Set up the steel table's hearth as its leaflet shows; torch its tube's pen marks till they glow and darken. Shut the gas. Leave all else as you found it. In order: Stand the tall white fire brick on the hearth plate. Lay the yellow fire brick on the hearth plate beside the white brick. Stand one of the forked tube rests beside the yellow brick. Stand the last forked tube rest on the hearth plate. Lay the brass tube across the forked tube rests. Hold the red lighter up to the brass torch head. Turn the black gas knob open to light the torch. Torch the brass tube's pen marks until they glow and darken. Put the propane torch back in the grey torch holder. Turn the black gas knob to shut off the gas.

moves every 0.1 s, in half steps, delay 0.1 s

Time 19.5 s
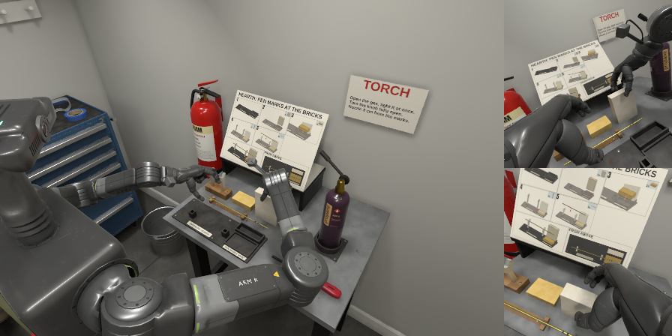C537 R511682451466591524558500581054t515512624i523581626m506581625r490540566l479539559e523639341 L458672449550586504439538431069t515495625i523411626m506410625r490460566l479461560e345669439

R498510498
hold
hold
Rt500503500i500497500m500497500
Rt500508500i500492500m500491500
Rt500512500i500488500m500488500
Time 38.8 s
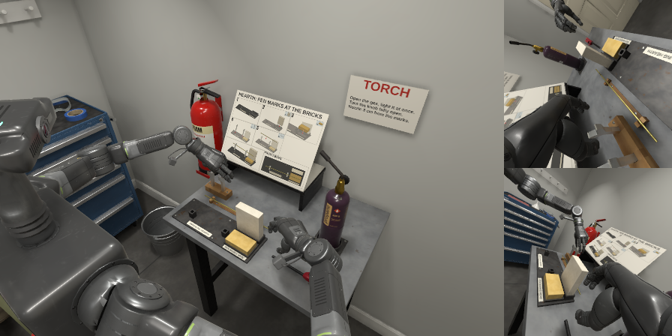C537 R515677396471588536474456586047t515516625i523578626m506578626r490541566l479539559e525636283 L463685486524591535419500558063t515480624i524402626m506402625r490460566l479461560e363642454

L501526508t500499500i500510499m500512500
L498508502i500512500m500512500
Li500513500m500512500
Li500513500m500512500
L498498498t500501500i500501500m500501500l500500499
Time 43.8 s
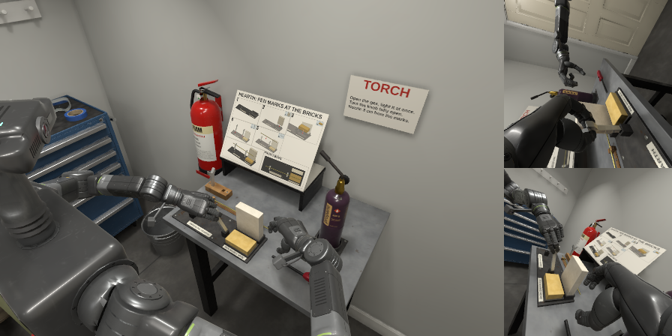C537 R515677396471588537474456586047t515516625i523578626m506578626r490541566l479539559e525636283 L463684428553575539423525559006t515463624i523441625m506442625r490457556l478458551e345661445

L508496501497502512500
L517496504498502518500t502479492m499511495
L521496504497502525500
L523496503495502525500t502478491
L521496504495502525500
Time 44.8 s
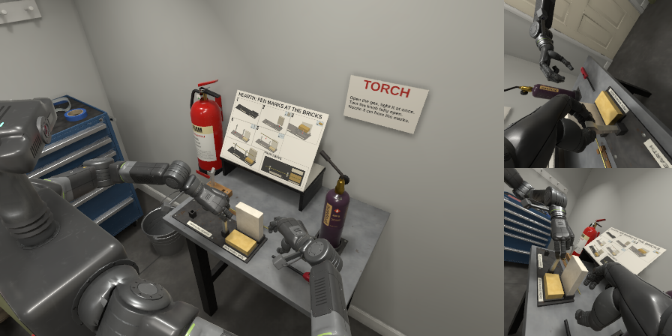C537 R515677396471588537474456586047t515516625i523578626m506578626r490541566l479539559e525636283 L470686429528590534420502560006t515463624i523442625m506442625r490457556l478458551e365652450

L496516500
hold
L498500500
hold
hold
L498500500t501486495i499507497m500508496
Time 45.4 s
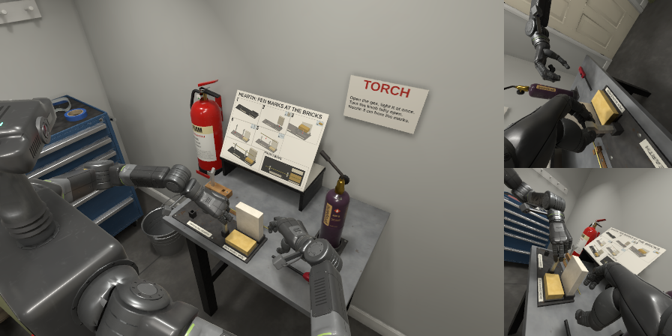C537 R515677396471588537474456586047t515516625i523578626m506578626r490541566l479539559e525636283 L470690429528590534420503560006t515463624i523442625m506442625r490457556l478458551e364654449

Lt500496499i500502499m500502499
Lt500501500i500499500m500499500
Lt500501500i500499500m500499500
Lt500501500i500498500m500498500
Lt500502500i500497500m500498500
Lt500507500i500494500m500494500r500501502l500501501
Lt501512500i500489500m500489500r500502503l500502504
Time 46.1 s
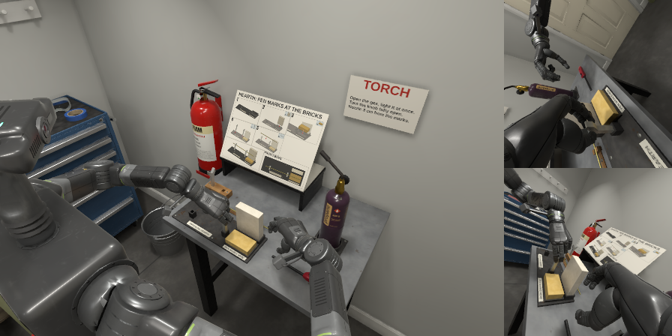C537 R515677396471588537474456586047t515516625i523578626m506578626r490541566l479539559e525636283 L470690429528590534420503560012t514466624i523439625m506439625r490457556l478458551e364654449

Li500492500m500491500r500503504l501503504
Lr500501506l501501505
Lr500501505
Lr500500504l500500503
L496492498
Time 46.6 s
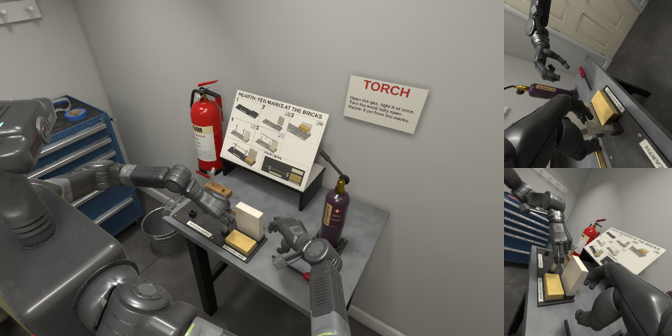C537 R515677396471588537474456586047t515516625i523578626m506578626r490541566l479539559e525636283 L470690429528590534420503560034t515478624i523429625m506429625r490460563l479461557e364654449

L494466497r500500502l500500502
L487446506
L477448541500500502500
L469464578
L466480601
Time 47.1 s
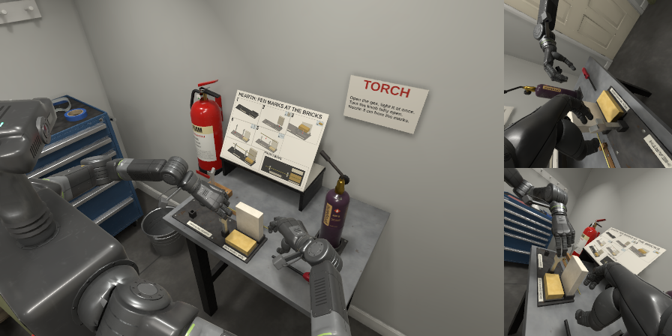C537 R515677396471588537474456586047t515516625i523578626m506578626r490541566l479539559e525636283 L468681432528590534420502560034t515478624i523429625m506429625r490460566l478461559e362649451

L464494607500498500500
L467498609500498502500
L466498605e478480505
L466496605
L466498607500498502500
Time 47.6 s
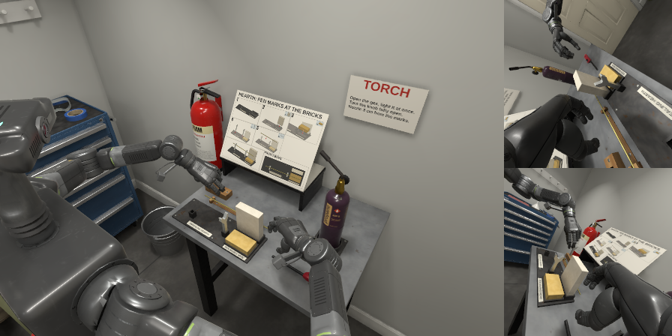C537 R515677396471588537474456586047t515516625i523578626m506578626r490541566l479539559e525636283 L459679461526590534419501559034t515478624i523429625m506429625r490460566l478461559e352644453

L466498607
L468496602
L472498586
L479498563502498502500
L488498532
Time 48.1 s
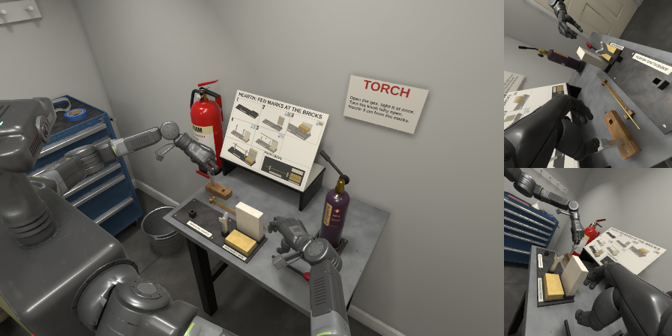C537 R515677396471588536474456586047t515516625i523578626m506578626r490541566l479539559e525636283 L451679489525591533419501559034t515478624i523429625m506429625r490460566l478461559e353642454

hold
L498498498
hold
L498502502
L501520506
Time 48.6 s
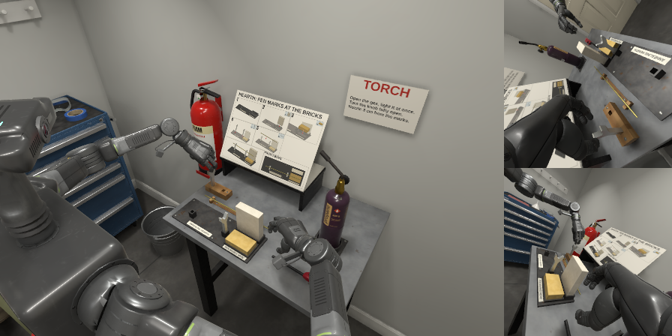C537 R514677396471588537474456586047t515516625i523578626m506578626r490541566l479539559e525636283 L449679493524591534418500558034t515478624i523429625m506429625r490460566l478461559e354641454

L505540509
L505548509
L505544509
L503524506
L498506502
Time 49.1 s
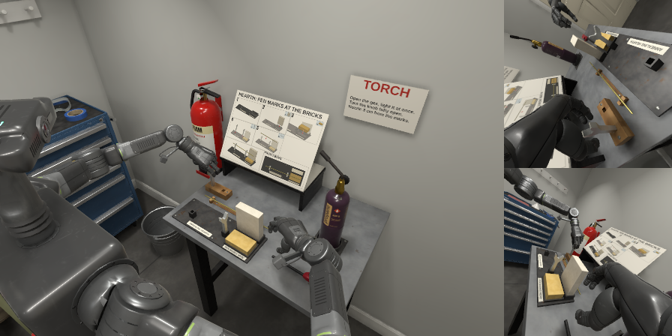C537 R515677396471588536474456586047t515516625i523578626m506578626r490541566l479539559e525636283 L451689496524591534418500558034t515478624i523429625m506429625r490460566l478461559e358646453

hold
hold
L498498498t500496500i500503500m501504500
Lt500495500i500504500m501505500
Lt500495500i500504500m500505500
Lt500495500i500504500m500506500
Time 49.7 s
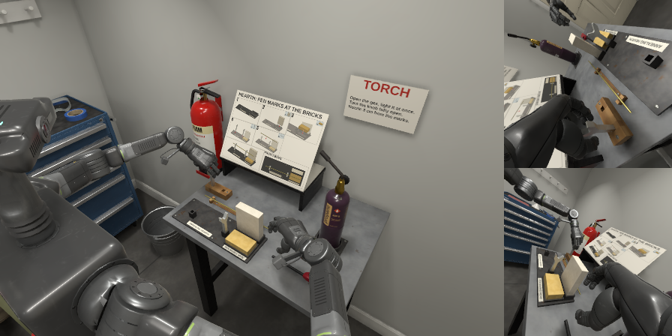C537 R515677396471588536474456586047t515516625i523578626m506578626r490541566l479539559e525636283 L451690496524591535418500558027t515474624i523432625m507433625r490460566l478461559e358646453

Lt500496500i500504500m500505500
Lt500496500i500504500m500506500
Lt500496500i500504500m500506500
Lt499496500i500504500m500506500
Lt499496500i500504500
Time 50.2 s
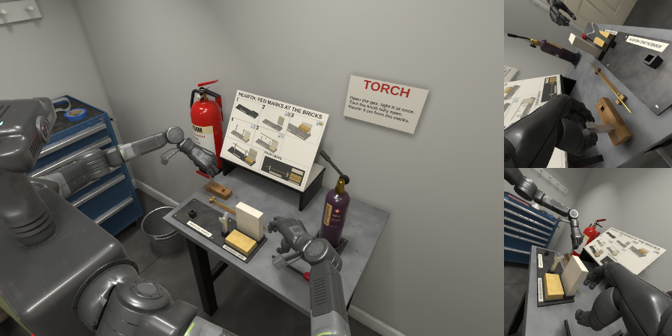C537 R515677396471588537474456586047t515516625i523578626m506578626r490541566l479539559e525636283 L451690496524591535418500558013t516468624i523438625m506442626r490460566l478461559e358646453

Lt499500500i500505500m500501499
Lt501493498i500502499m500505498
Lt502480493i499507497m499511495r500500497l501500498
L498494498t504469486i498512494m499515492
L498482498i498513495m498515492r500500497l501499497
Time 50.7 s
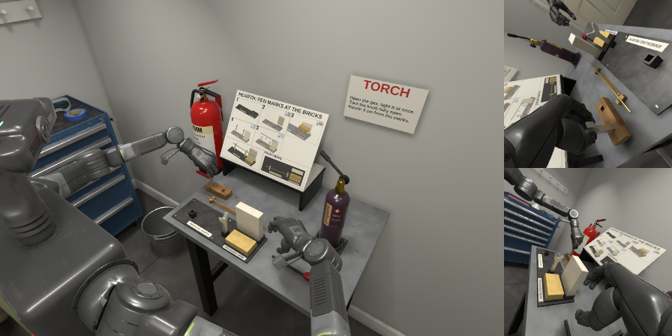C537 R515677396471588536474456586047t515516625i523578626m506578626r490541566l479539559e525636283 L451690496524591535418500558007t516465624i523442625m507444625r490460564l479461558e358646453

L496466498m498516492r500500497e495480507
L491446491t502472488r500500497l500500498
L485438476502502500500t502474488m499515492r500500497l500500498
L475446445508502499500t500475489i497511495m495513493r500500497l500500498
L470466419514502500500t499478491i498509496m497512494l500499498
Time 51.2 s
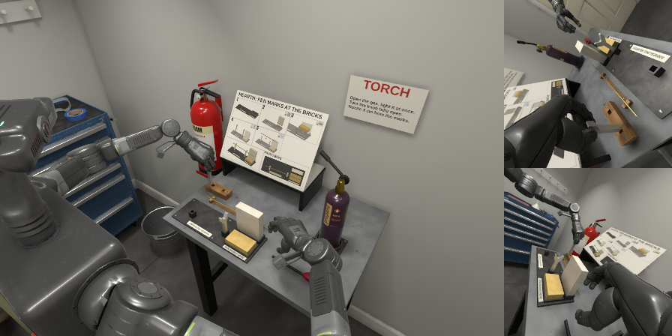C537 R515677396471588537474456586047t515516625i523578626m506578626r490541566l479539559e525636283 L449679492524590536419499558006t517464624i524442625m505444626r490460560l479460554e354642454

L470484401518502500500t500480492r500499497l500499498
L474496396518502502500l500499498
L473502392520502502500t500479492m501512494l500499498e448492490
L475504394520504502500r499499499
L476506398518504500500t500478491
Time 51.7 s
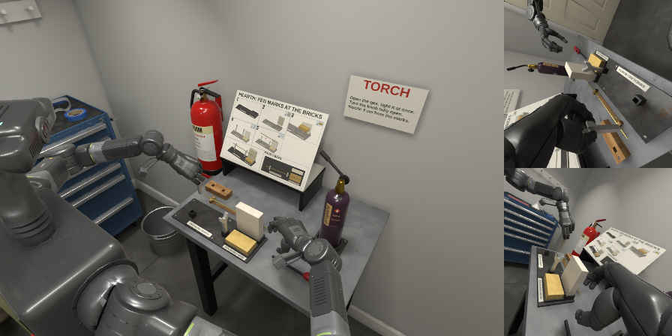C537 R514677396471588536474456586047t515516625i523578626m506578626r490541566l479539559e525636283 L442676466524582551420487558006t516465624i524442624m506444626r490459557l478458551e337640452

L475512408514502500500
L477518428508500501500i498509497r500498499
L482520452
L489512479
L495504495500502500500
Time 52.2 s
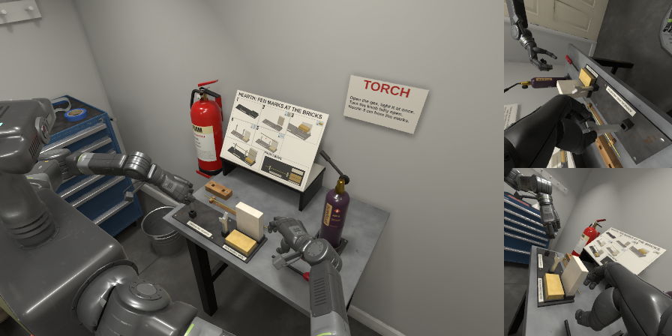C537 R514677396471588537474456586047t515516625i523578626m506578626r490541566l479539559e525636283 L436681447524578558420482558006t516465624i524442625m507444626r490457556l478458551e332642449

hold
Lt499479492
hold
L500498498
L502504498504498502500
L502514498509496505500
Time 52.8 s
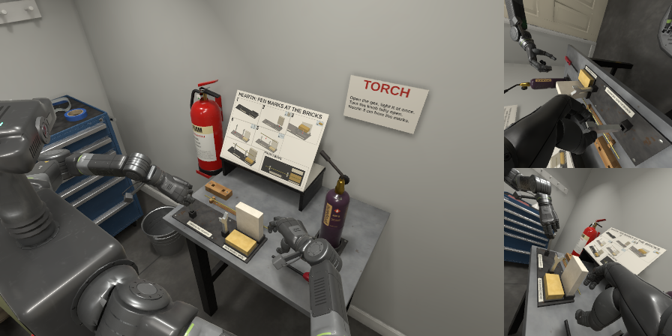C537 R514677396471588537474456586047t515516625i523578626m506578626r490541566l479539559e525636283 L437681447525578558421482558006t516465624i523443625m507444626r490457556l478458551e331643449

L501514494508498503500
L501508490
L500500496498500500500
L499496506492498499500t498480492i499508497
L498496514483498496500
